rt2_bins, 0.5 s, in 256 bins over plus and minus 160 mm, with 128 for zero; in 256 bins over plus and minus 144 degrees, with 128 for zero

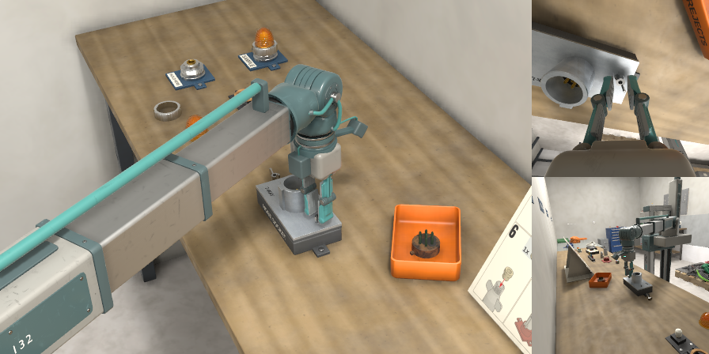R 471 -690 68, 0 0 -100, -95 -32 0, 20. Base. Camera -614 -218 971, 77 -27 -57, -38 -92 -7

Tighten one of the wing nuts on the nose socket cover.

0 128 128 128 128 128 120 255 128 128 128
